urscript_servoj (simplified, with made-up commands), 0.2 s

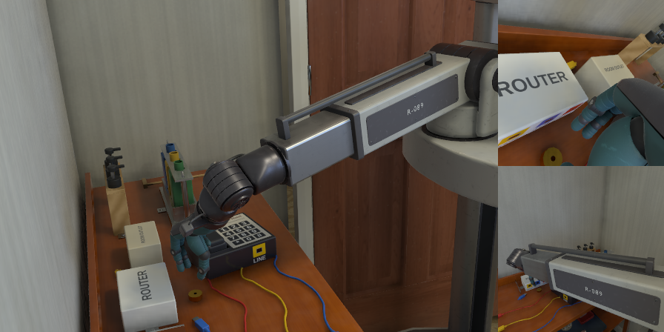R joints -15 82 131 -37 -77 86, 695 66 72, 0 0 -100, 44 -90 0, 36, tips 15 22 122, 23 73 123, 6 73 123, -9 31 78, -18 32 70. Torso joints 661. Base. Camera 859 1041 666, -27 -89 -37, -95 31 -7
servoj([-0.2657, 1.4251, 0.131, -0.6521, -1.3428, 1.5079])
rq_move(156)
set_thumb([0.015, 0.022, 0.122])
set_index([0.023, 0.073, 0.123])
set_middle([0.006, 0.073, 0.123])
set_ring([-0.009, 0.031, 0.078])
set_little([-0.018, 0.032, 0.070])
set_torso([0.661])
set_base([0.000, 0.000, 0.0000])

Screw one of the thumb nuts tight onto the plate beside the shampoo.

servoj([-0.2657, 1.3912, 0.134, -0.6568, -1.3156, 1.5295])
set_little([-0.018, 0.033, 0.071])
set_base([0.000, 0.000, -0.0001])
